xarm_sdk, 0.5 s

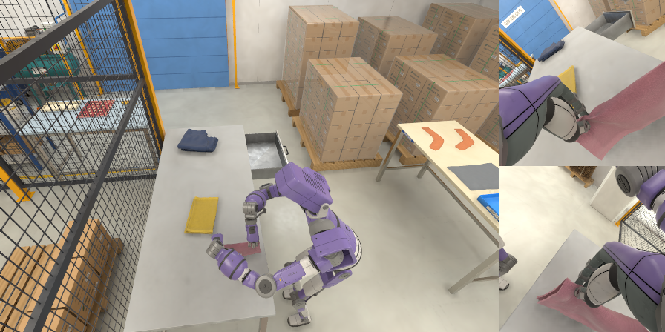R 354 -50 952, 0 -7 -100, 0 100 -7, 0, tips 15 42 123, 20 57 125, 5 56 124, -12 52 122. L 545 -50 940, 0 -8 -100, 0 100 -8, 1, tips 17 -43 122, 21 -60 125, 4 -57 125, -12 -53 121. Base. Camera 474 728 2262, -8 -73 -68, -99 11 1
right.set_servo_cartesian([354.1, -49.7, 951.8, -176.1, 0.0, -179.8])
right.set_gripper_position(0)
right.move_thumb(15.0, 42.5, 122.5)
right.move_index(20.0, 57.4, 125.1)
right.move_middle(4.6, 55.6, 124.4)
right.move_ring(-12.4, 52.0, 121.9)
left.set_servo_cartesian([545.3, -49.9, 939.9, -175.5, -0.2, -179.8])
left.set_gripper_position(6)
left.move_thumb(16.8, -42.6, 122.0)
left.move_index(21.4, -59.8, 125.4)
left.move_middle(3.8, -56.7, 124.8)
left.move_ring(-12.4, -52.7, 121.4)
base.move(0.0, 0.0, 0.0)

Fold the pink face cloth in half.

right.set_servo_cartesian([353.6, -30.4, 920.2, -175.6, 0.0, -179.7])
right.move_thumb(18.9, 68.5, 109.4)
right.move_index(19.7, 38.6, 117.0)
right.move_middle(4.8, 47.8, 121.0)
right.move_ring(-12.4, 51.0, 121.9)
left.set_servo_cartesian([545.0, -32.6, 910.3, -172.9, 0.1, -179.8])
left.set_gripper_position(0)
left.move_thumb(19.1, -66.9, 109.7)
left.move_index(20.0, -41.1, 117.7)
left.move_middle(4.3, -48.9, 121.4)
left.move_ring(-12.4, -52.6, 121.4)
base.move(0.0, -0.1, 0.0)
